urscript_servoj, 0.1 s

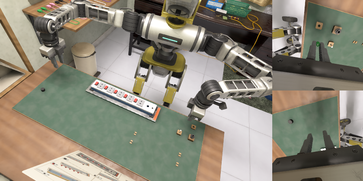R joints 113 93 -103 101 -89 100 -76, 339 -501 132, 0 0 -100, -99 11 0, 32. L joints 94 57 -94 122 -89 88 -31, 369 206 87, 0 0 -100, 99 -11 0, 11. Torso joints 320. Base. Camera 824 10 728, -62 -11 -78, -31 94 11
servoj([1.9655, 1.6222, -1.7932, 1.7592, -1.5610, 1.7451, -1.3229]) # right
rq_move(181) # right
servoj([1.6414, 0.9870, -1.6441, 2.1289, -1.5450, 1.5371, -0.5386]) # left
rq_move(230) # left
set_torso([0.320])
set_base([0.000, 0.000, 0.0000])

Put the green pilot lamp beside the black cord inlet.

servoj([1.6607, 0.8238, -1.6406, 2.1063, -1.5177, 1.5360, -0.3988]) # left
rq_move(255) # left
set_base([0.000, 0.000, 0.0002])
